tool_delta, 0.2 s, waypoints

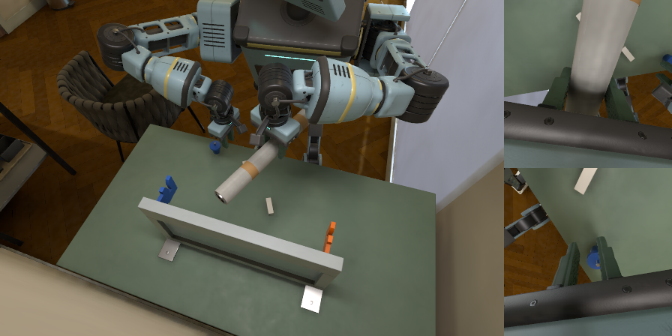R -119 780 603, 0 100 1, -52 1 -86, 25. L 30 605 440, 1 100 0, -73 1 68, 43. Base. Camera 883, -4 85 53, 100 5 0

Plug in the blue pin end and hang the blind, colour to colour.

R500500500 L500500499500500500490 B501498494
